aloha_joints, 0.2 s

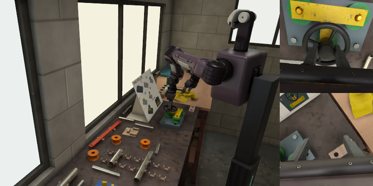R joints 45 60 -54 112 -69 -40 -53, 518 -265 183, 47 -3 -88, -8 -100 -1, 76. L joints 98 -8 -133 72 -50 20 -160, 498 -40 116, 0 0 -100, -43 90 0, 36. Torso joints 934. Base. Camera -394 1213 822, 65 -66 -37, -70 -71 4
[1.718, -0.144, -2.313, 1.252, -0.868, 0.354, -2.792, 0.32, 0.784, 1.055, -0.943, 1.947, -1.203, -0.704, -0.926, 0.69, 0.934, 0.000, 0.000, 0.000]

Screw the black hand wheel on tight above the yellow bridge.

[1.709, -0.156, -2.321, 1.237, -0.873, 0.359, -2.794, 0.42, 0.785, 1.054, -0.943, 1.945, -1.204, -0.703, -0.927, 0.69, 0.934, 0.000, 0.000, 0.000]
